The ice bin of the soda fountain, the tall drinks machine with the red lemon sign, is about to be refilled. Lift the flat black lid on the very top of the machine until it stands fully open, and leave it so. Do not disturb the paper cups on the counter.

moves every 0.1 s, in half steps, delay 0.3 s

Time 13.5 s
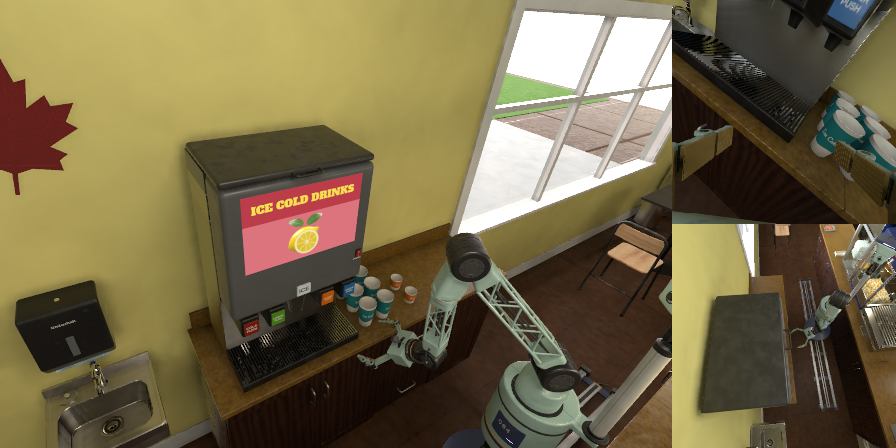C532 R564834535440552561552467579176e617672483

hold
R500498500
R500488500e500488500
R500476500e500476500
R500466500e498466500
R500458500e502458500
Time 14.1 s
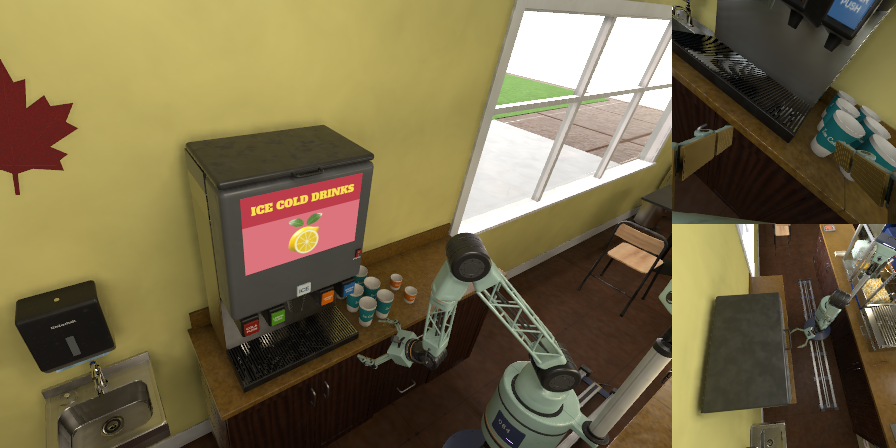C532 R564834535440552561552467579176e617672483

R500448500e510448500
R502450500e510448500
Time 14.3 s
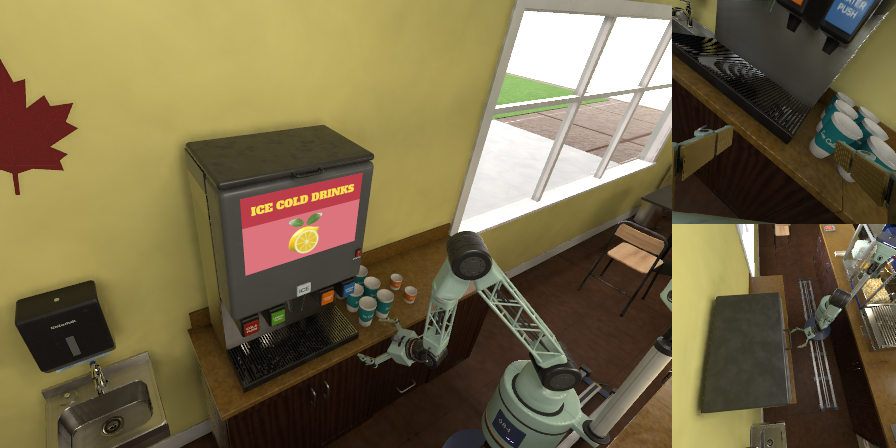C532 R564831535440552561552467579176e617669483

R500456500e504454499
R498460500e498460500
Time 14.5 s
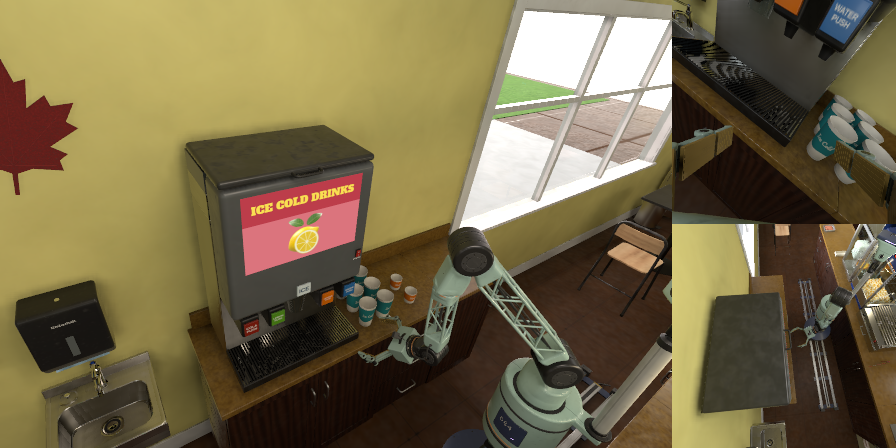C532 R564827535440552561552467579176e618665483

R500458500e498458500
R500456500e500458500
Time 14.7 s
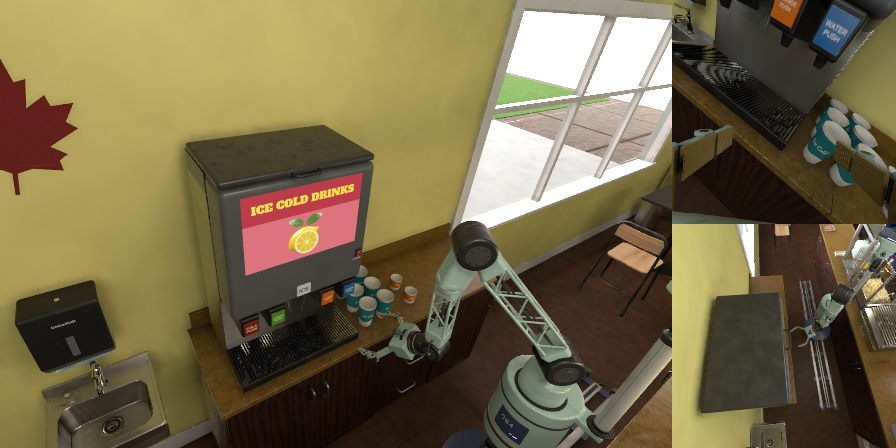C532 R564821535440552561552468579176e619659483

R500458500e498460498
R500460500e498460498
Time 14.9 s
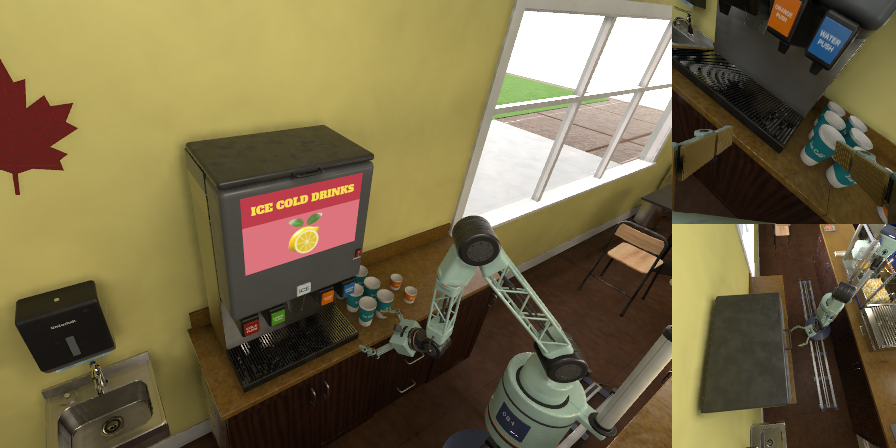C532 R564817535440552561552467579176e619655483

R500458500e500458500
R500456500e502458500
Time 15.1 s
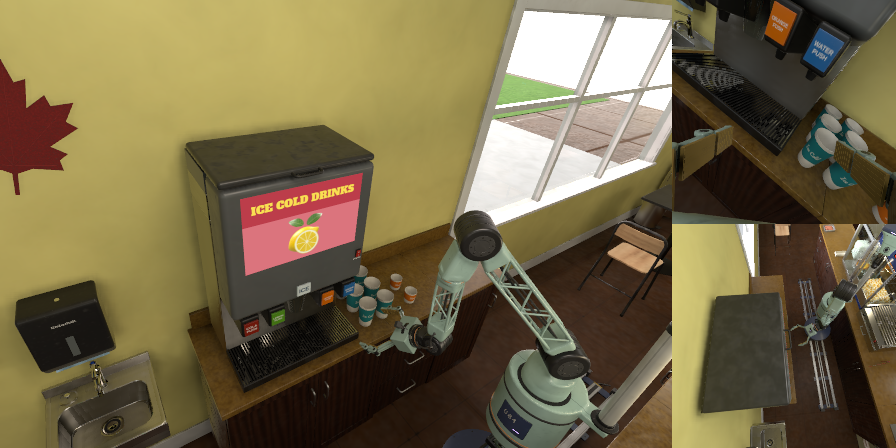C532 R564812535440552561552468579176e619650483

R500460500e498460500
R500460500e498460500
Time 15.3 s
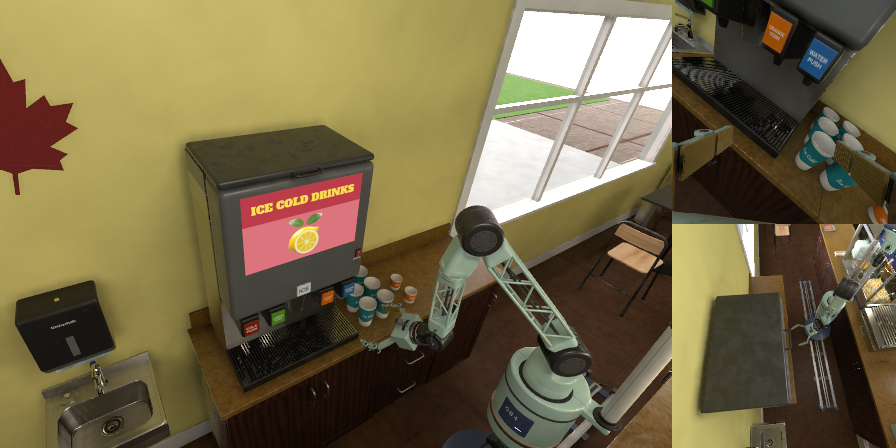C532 R564808535440552561552467579176e619646483

R500460500e498460498
R500458500e498460500
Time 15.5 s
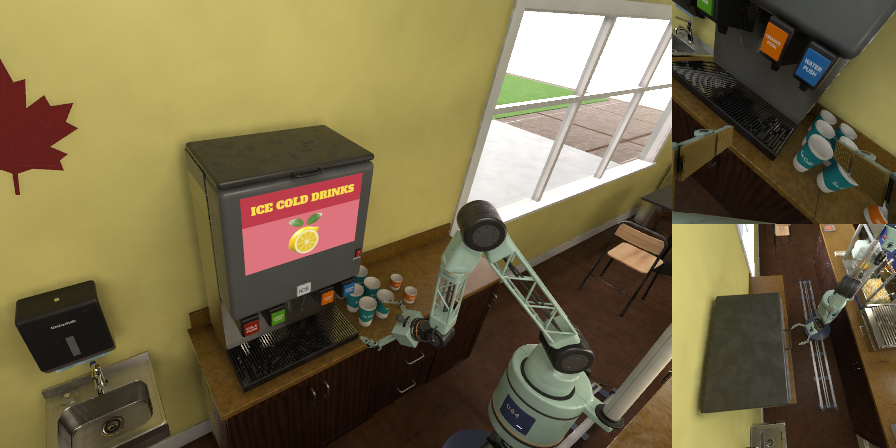C532 R564803535440552561552467579176e619641483

R500458500e498460500
R500460500e498460500
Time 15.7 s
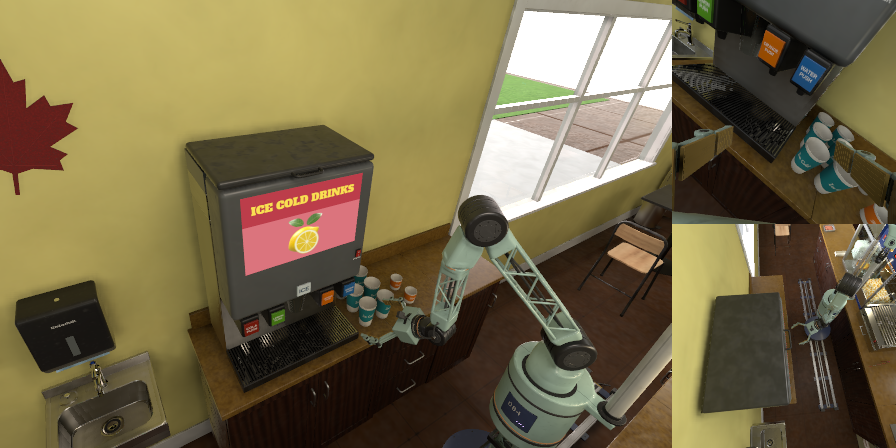C532 R564799535440552561552468579176e619637483

R500462500e496462499
R500468500e488468501
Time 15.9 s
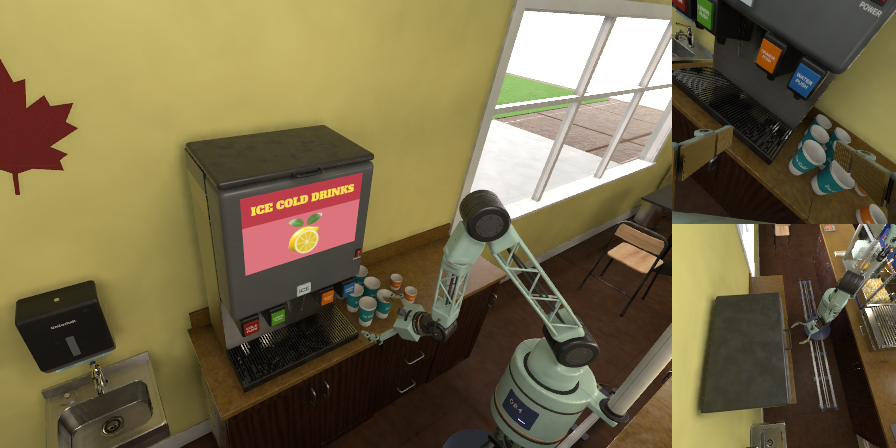C532 R564795535440552561552467579176e619632483

R500480500e488480501
R500490500e492492500
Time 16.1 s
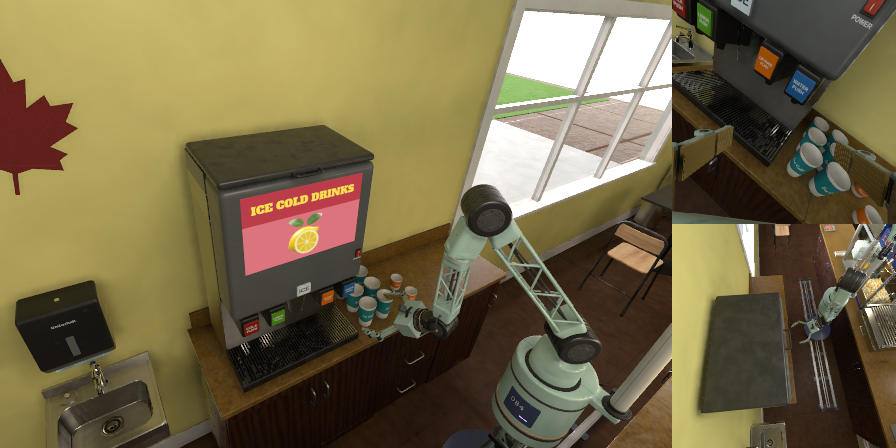C532 R564790535440552561552468579176e619628483

hold
R500498500
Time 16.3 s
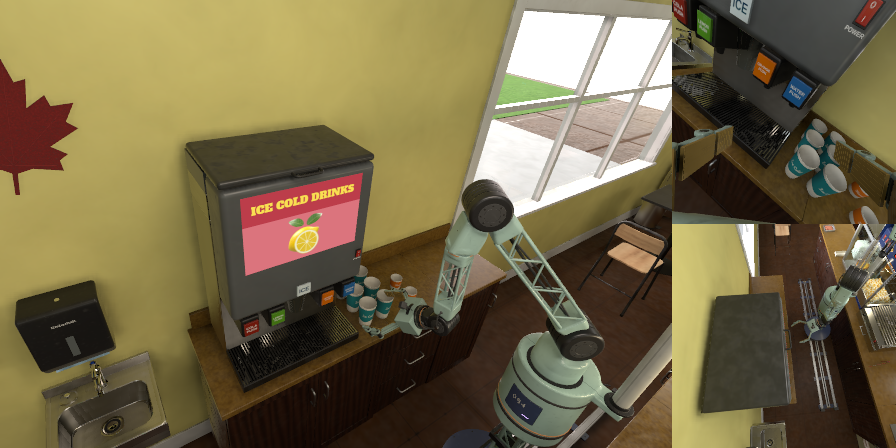C532 R564786535440552561552468579176e618624483

hold
hold
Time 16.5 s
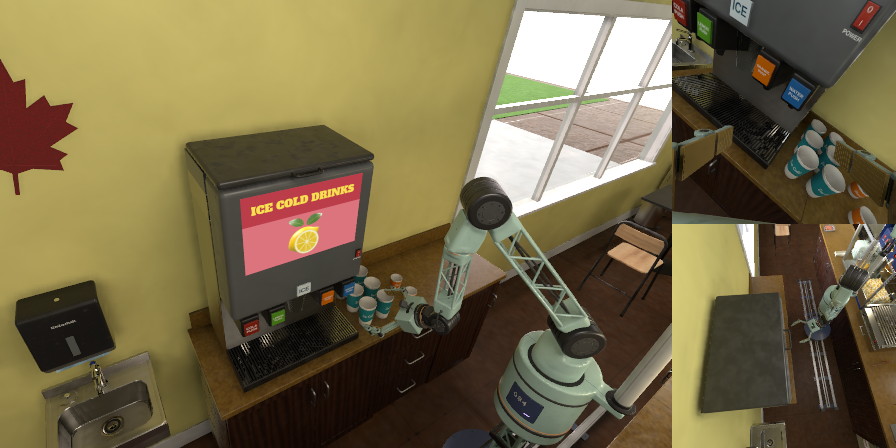C532 R564785535440552561552467579176e617623483

R491486496497502507482
R481474490494506511500
R472460484494510518500
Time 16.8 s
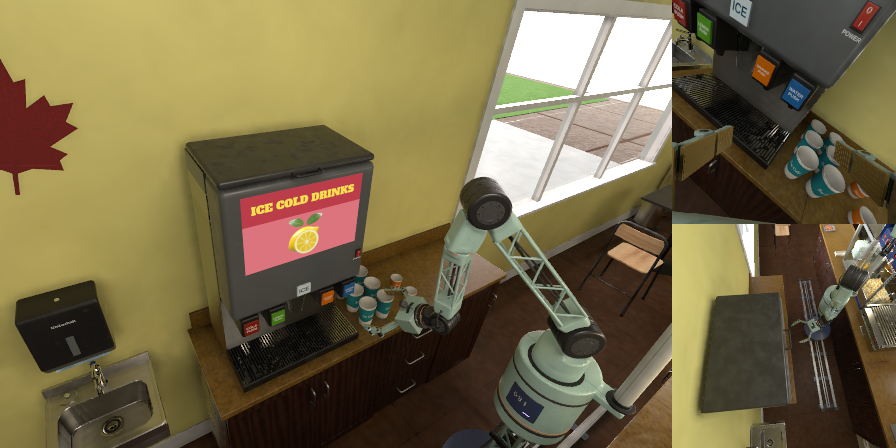C532 R564785535440552561552467579176e617623483

R465450479493512522500
R463450481493512522500
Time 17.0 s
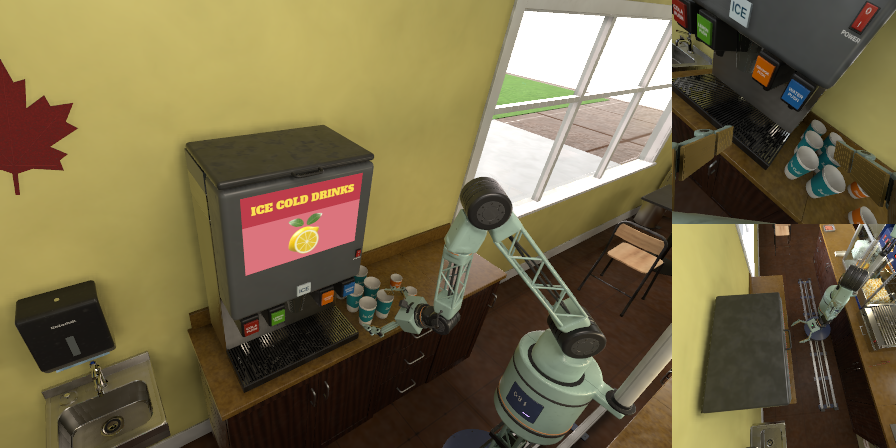C532 R563784535439551561553469579176e617623483

R469454482492510520500
R474464485493506516500
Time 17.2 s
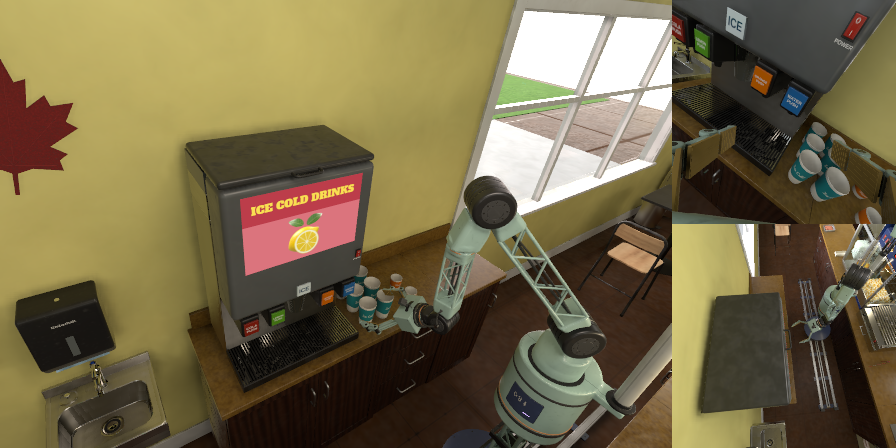C532 R561780533438549562557474578162e619621481

R481474490497504513500
R489486494
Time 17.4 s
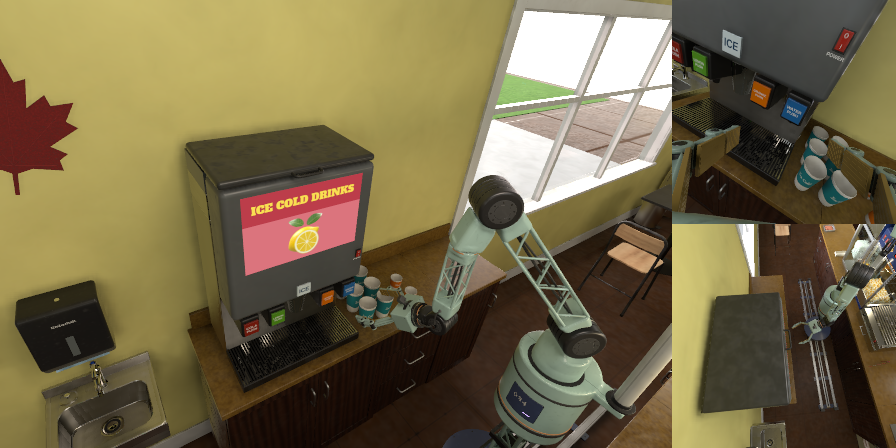C532 R557775531438546563563482576158e622618478

R495494497501500504500
R500498500500500502500
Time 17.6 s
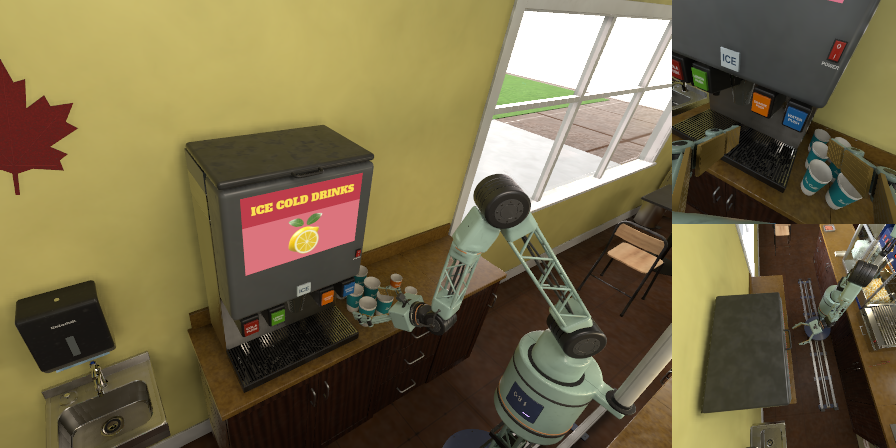C532 R554771529437544564566488574158e624616476

hold
R500500500500500500500
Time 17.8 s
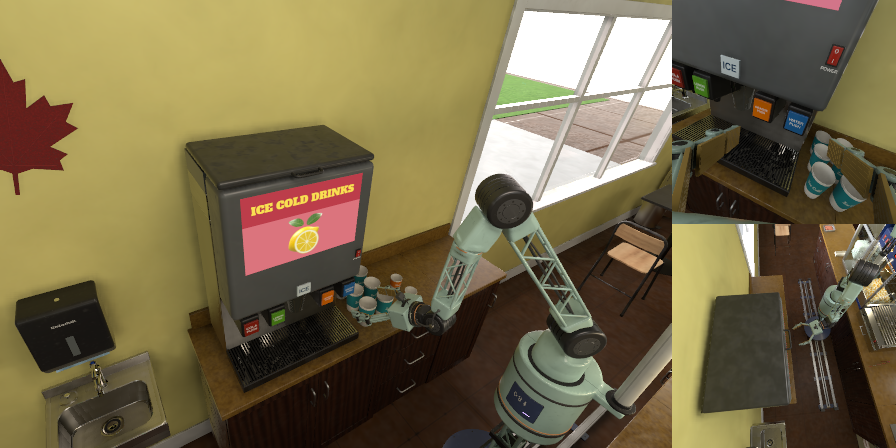C532 R553769529436543564567490573158e625616475

B506500500
R500500502 B517500500
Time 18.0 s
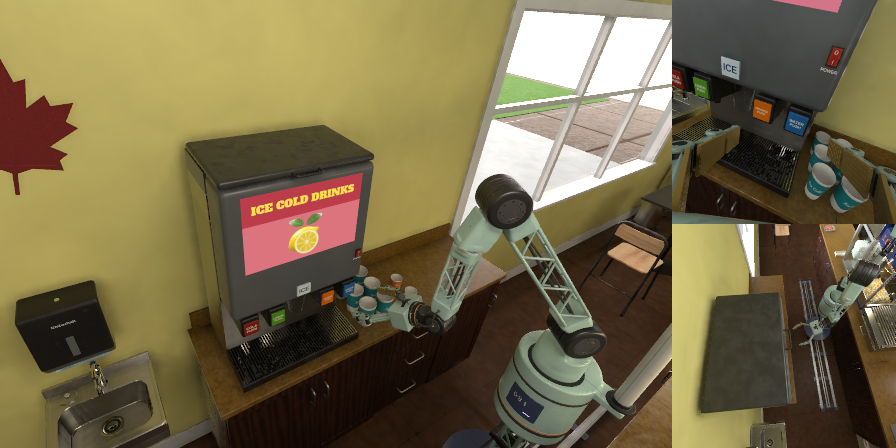C532 R552769529436542564567491573158e624616475

B531500500
B542500500
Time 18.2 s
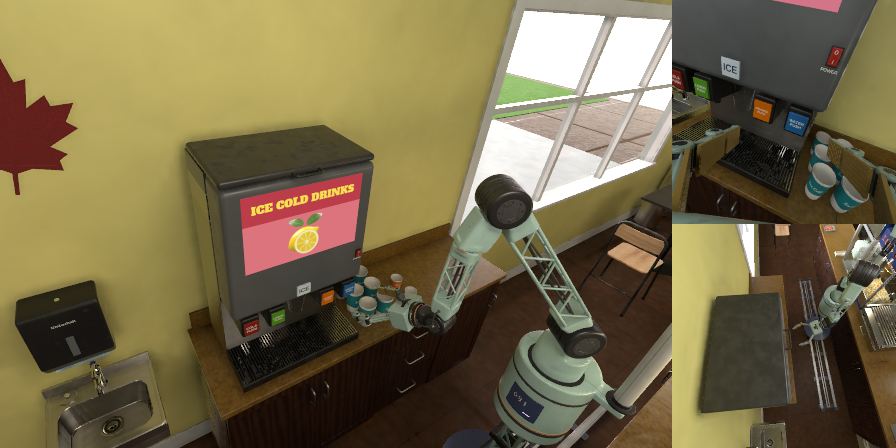C532 R552769529436542564567491573158e624616475

B551500500
B558500500
